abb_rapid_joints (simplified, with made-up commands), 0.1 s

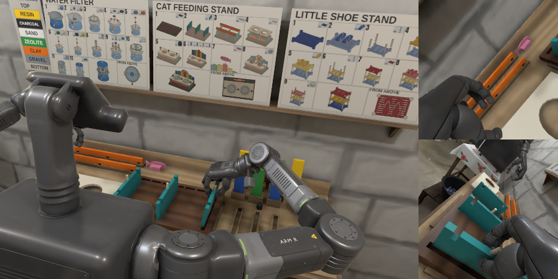R joints 80 58 -68 100 120 -64 -58, 478 -167 899, 8 23 -97, -1 97 23, 7, tips 15 34 124, 24 56 125, 6 57 125, -10 42 56, -22 41 51. L joints 89 76 -66 103 85 -69 10, 511 378 958, 1 0 -100, -96 30 -1, 40, tips 15 -19 124, 24 -75 125, 6 -74 125, -10 -41 66, -22 -39 59. Torso joints 202. Base. Camera -284 -342 1510, 86 22 -47, 26 -96 3
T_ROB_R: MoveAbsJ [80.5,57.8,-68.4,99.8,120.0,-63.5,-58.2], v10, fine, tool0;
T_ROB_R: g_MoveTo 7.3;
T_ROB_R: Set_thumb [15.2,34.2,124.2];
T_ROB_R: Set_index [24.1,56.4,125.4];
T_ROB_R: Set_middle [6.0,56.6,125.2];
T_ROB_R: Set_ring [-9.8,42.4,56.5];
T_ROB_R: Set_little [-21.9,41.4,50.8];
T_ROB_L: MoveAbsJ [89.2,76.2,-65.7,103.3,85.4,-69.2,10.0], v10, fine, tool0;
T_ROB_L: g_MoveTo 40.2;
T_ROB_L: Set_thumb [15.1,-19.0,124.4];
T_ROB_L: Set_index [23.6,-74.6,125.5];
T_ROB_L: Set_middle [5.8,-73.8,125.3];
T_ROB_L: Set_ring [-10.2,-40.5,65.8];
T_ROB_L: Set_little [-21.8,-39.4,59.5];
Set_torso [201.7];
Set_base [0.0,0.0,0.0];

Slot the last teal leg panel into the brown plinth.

T_ROB_R: MoveAbsJ [79.2,57.8,-68.0,99.3,121.0,-63.3,-60.1], v60, fine, tool0;
T_ROB_R: g_MoveTo 0.0;
T_ROB_R: Set_thumb [16.2,48.3,119.5];
T_ROB_R: Set_index [22.8,49.9,123.2];
T_ROB_R: Set_middle [5.6,49.8,122.1];
T_ROB_R: Set_ring [-9.9,42.2,56.6];
T_ROB_R: Set_little [-21.2,40.6,51.2];
T_ROB_L: Set_thumb [15.3,-19.5,124.5];
T_ROB_L: Set_index [23.7,-74.2,125.5];
T_ROB_L: Set_middle [5.8,-74.0,125.3];
T_ROB_L: Set_ring [-10.2,-40.8,66.0];
T_ROB_L: Set_little [-21.3,-39.6,59.5];
Set_base [0.0,0.1,0.0];
